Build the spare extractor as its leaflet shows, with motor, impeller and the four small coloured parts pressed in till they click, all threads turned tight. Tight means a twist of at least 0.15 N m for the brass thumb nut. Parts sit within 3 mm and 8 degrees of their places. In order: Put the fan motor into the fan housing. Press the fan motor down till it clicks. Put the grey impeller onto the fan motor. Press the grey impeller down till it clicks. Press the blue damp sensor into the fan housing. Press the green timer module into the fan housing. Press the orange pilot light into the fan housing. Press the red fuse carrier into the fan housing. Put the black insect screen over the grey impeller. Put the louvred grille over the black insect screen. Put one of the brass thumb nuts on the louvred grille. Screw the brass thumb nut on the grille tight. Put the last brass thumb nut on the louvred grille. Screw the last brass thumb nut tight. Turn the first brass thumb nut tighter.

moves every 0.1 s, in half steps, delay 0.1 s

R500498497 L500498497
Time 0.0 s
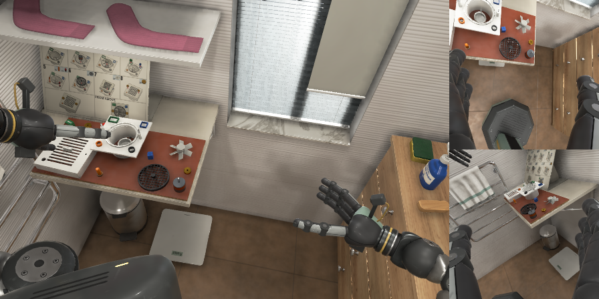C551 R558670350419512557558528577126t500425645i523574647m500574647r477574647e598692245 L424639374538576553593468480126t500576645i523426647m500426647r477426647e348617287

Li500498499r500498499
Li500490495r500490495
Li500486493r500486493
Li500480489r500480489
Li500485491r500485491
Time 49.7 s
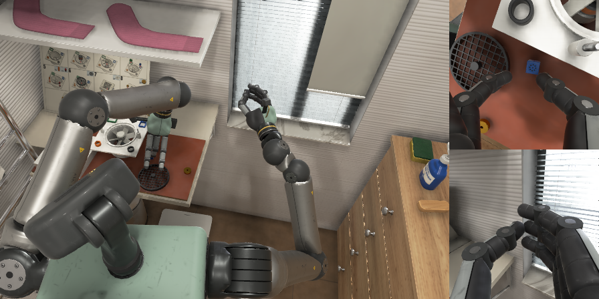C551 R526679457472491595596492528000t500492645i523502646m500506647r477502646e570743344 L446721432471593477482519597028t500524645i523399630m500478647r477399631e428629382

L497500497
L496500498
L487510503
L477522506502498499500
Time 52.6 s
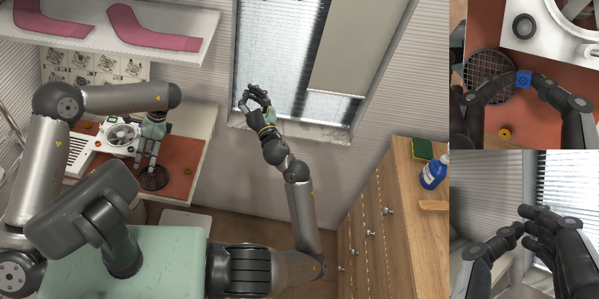C551 R526679457472491595596492528000t500492645i523502646m500506647r477502646e570743344 L444718427473595486508517598012t500516645i523418643m500486646r477417643e417623381

L526454481501550492500r500503501
L534454491504552492500
L531456501502550493500r500504502e504482476
L523464507502544496500e506492488
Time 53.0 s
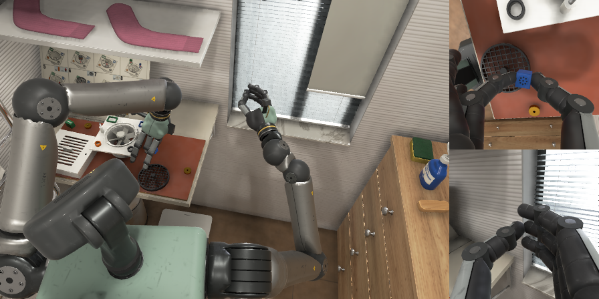C551 R526679457472491595596492528000t500492645i523502646m500506647r477502646e570743344 L450708424475597497544514589012t500516645i523422645m500486646r477420644e415614372

Rm500497499 L512474518503540497500
L501480527503536497500e499496496
L488486533504540499500e487502506
L477492539506548501500e473504511
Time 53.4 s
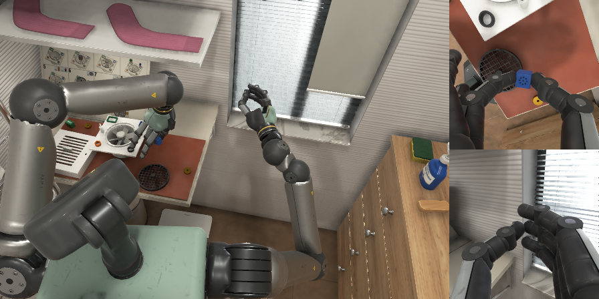C551 R526679457472491595596492528000t500492645i523502646m500507647r477502646e570743344 L453702429478597506569511571012t500516645i523422645m500486646r477422645e416612369

L466500548507558502500e463504515
L460504553508564504500e453508518
L453506556509568508500e445512521
L448508557510566510500e439518526
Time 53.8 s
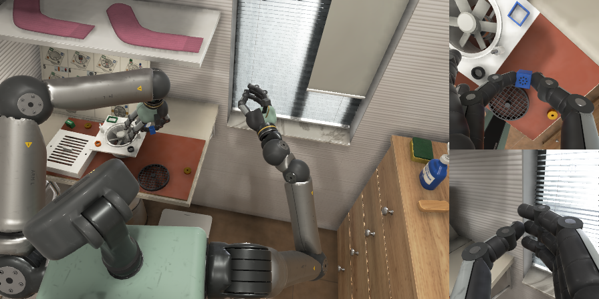C551 R526679457472491595596492528000t500492645i523502646m500507647r477502646e570743344 L446703441482596520593510534012t500516645i523422645m500486646r477423645e408613372

L450510556509558511500e440526531
L453512553509550511500e449528529
L468516536506534508500e467522519
L483518517504518505500
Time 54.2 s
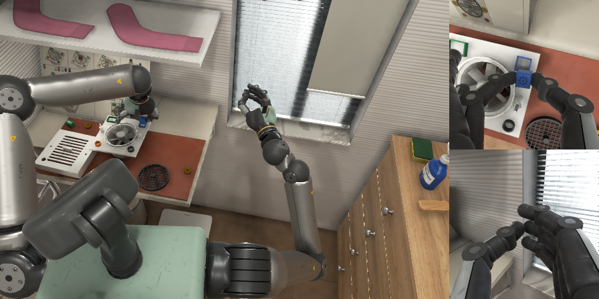C551 R526679457472491595596492528000t500492645i523502646m500507647r477502646e570743344 L436706454486593533598516494012t500516645i523422645m500486646r477423645e395618378

L494512505
L497502500503502500500
hold
hold
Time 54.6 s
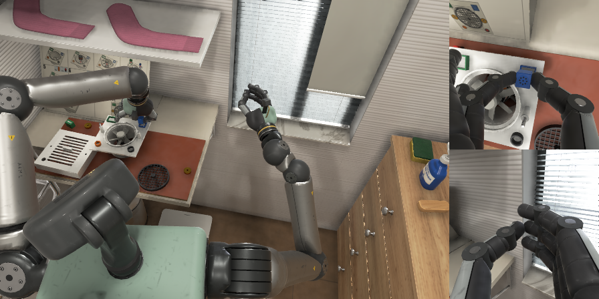C551 R526679457472491595596492528000t500492645i523502646m500507647r477502646e571743344 L435708455487593535598518489012t500516645i523422645m500486646r477423645e392619379

L499498498499500498500
L497502500498502494500
L497506503497502493500
L496508501498502494500
